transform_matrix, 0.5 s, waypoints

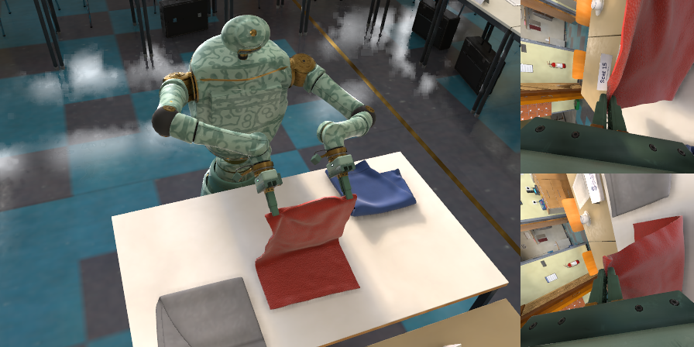R 675 -75 1074, 83 1 -56, -56 1 -83, 4. L 673 175 1069, 83 0 -56, -56 0 -83, 4. Base. Camera 1530 -451 2150, -67 25 -70, 32 95 4
right matrix: 0.005 -0.558 0.830 0.675 -1.000 0.007 0.011 -0.075 -0.012 -0.830 -0.558 1.074; gripper: 0.004
left matrix: -0.005 -0.561 0.828 0.673 -1.000 0.005 -0.003 0.175 -0.002 -0.828 -0.561 1.069; gripper: 0.004
base: 0.000 0.000 0.000

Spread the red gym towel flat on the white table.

right matrix: 0.005 -0.635 0.773 0.620 -1.000 0.007 0.013 -0.075 -0.013 -0.773 -0.634 1.022; gripper: 0.000
left matrix: -0.007 -0.643 0.766 0.617 -1.000 0.004 -0.005 0.174 0.001 -0.766 -0.643 1.016; gripper: 0.000
